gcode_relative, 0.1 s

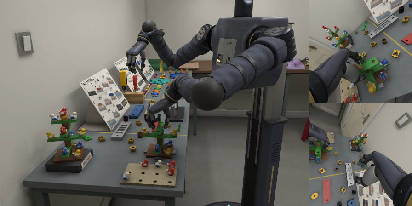R 420 -301 1131, 0 0 -100, 88 47 0, 38, tips 15 20 124, 24 73 125, 6 73 126, -10 41 66, -21 39 60. L 398 -50 927, -2 0 -100, -90 44 1, 35, tips 15 -21 124, 24 -71 125, 7 -71 125, -10 -42 60, -21 -40 55. Base. Camera 717 947 1374, -27 -91 -31, -95 30 -3

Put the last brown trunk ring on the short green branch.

T1 G91 G1 X0.0 Y0.0 Z0.0 A0.0 B0.0 C0.0 S38.1
T2 G91 G1 X0.1 Y-0.1 Z1.7 A0.0 B0.0 C0.0 S35.4
T2 M100 (little) 0.4 -0.2 1.9
